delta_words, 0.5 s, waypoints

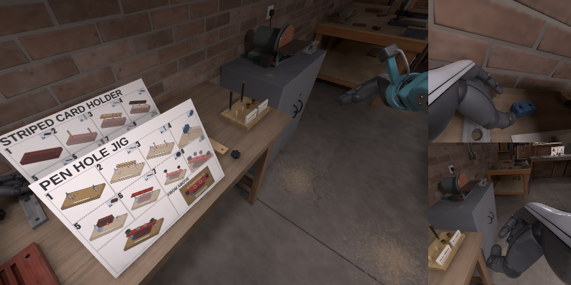R 332 268 435, -45 71 54, 77 0 64, 7, tips 17 31 107, 18 63 108, 6 43 74. L -606 539 363, 47 52 71, 83 0 -56, 26, tips 15 -19 124, 15 -75 125, 6 -44 74. Base. Head 0 45. Camera 1442, 0 70 71, 100 0 0

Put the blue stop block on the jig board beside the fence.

R right 0 open 1t500500500i500500500m500500500 L right 24 down 26 away 36 tipaway 0 close 8t500494500i500507500m500500501
